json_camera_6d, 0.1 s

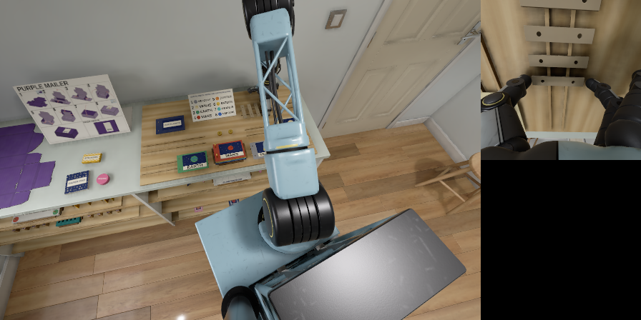R 136 -312 1209, 0 48 88, -19 -86 47, 105, tips 0 -69 176, 30 125 157, 0 59 178, -30 119 162. Camera 939, 0 -49 -87
{"arm": {"position": [0.136, -0.312, 1.209], "rotation": [-0.981, 0.169, -0.092, -0.192, -0.861, 0.471], "gripper": 0.105, "thumb": [0.000, -0.069, 0.176], "index": [0.030, 0.125, 0.157], "middle": [0.000, 0.059, 0.178], "ring": [-0.030, 0.119, 0.162]}}

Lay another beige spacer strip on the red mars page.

{"arm": {"position": [0.136, -0.310, 1.211], "rotation": [-0.981, 0.169, -0.092, -0.192, -0.861, 0.470], "gripper": 0.085, "thumb": [0.000, -0.059, 0.176], "index": [0.030, 0.125, 0.157], "middle": [0.000, 0.053, 0.178], "ring": [-0.030, 0.124, 0.156]}}
